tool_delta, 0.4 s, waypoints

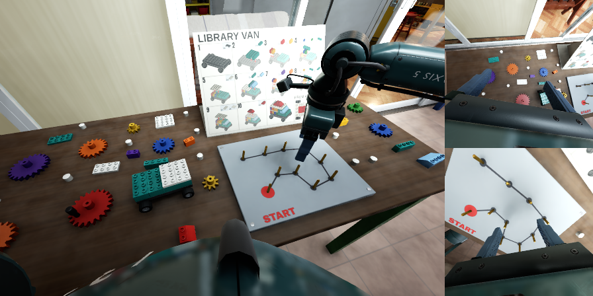R 200 313 316, 0 100 1, 40 -1 92, 74. L -380 58 283, 3 83 56, 100 1 -6, 110. Base. Head 4 46. Camera 399, 0 72 70, 100 0 0

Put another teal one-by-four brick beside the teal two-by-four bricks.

R380585500501499540500 L500500500500500500500 E499500
